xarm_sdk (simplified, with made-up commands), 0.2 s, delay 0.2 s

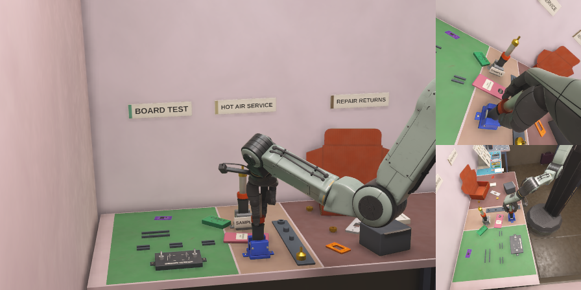R 664 137 121, 1 1 -100, 75 -66 0, 31, tips 19 29 149, 32 78 150, 8 80 149, -13 52 67. Camera -680 993 733, 85 -46 -24, -48 -88 -2
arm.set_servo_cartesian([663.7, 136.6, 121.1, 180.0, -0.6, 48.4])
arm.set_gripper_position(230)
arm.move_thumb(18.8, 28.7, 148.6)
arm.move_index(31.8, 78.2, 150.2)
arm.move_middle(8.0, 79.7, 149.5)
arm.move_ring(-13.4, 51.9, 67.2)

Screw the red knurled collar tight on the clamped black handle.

arm.set_servo_cartesian([663.7, 137.4, 121.9, 180.1, 0.2, 14.5])
arm.set_gripper_position(121)
arm.move_thumb(21.2, 39.7, 146.6)
arm.move_index(30.3, 72.1, 148.7)
arm.move_middle(8.0, 75.2, 148.0)
arm.move_ring(-13.4, 52.0, 67.2)
